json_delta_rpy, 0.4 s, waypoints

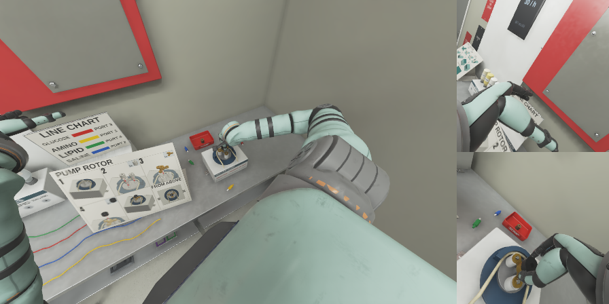R 403 -377 153, -1 0 -100, 91 -42 -1, 17, tips 14 19 104, 12 60 105, 6 38 52. L 508 46 522, 62 -75 -22, -76 -65 8, 81, tips 13 10 103, 18 -89 104, 3 -89 105. Base. Head -45 52. Camera 47 -55 725, 44 -44 -79, -71 -71 0

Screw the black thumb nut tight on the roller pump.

{"right": {"position": {"x": -1.4, "y": -0.7, "z": 0.5}, "rotation": {"roll": 0.4, "pitch": 0.0, "yaw": 41.7}, "grip": 0.28, "thumb": {"thumb_x": -1.1, "thumb_y": -4.1, "thumb_z": 0.0}, "index": {"index_x": 0.0, "index_y": 3.5, "index_z": 0.0}, "middle": {"middle_x": 0.0, "middle_y": -1.0, "middle_z": 4.5}}, "left": {"position": {"x": -0.9, "y": -0.5, "z": 0.3}}, "base": {"forward": -0.1, "left": 0.0, "turn_left": 0.0}, "head": {"pan": 0.1, "tilt": -0.1}}
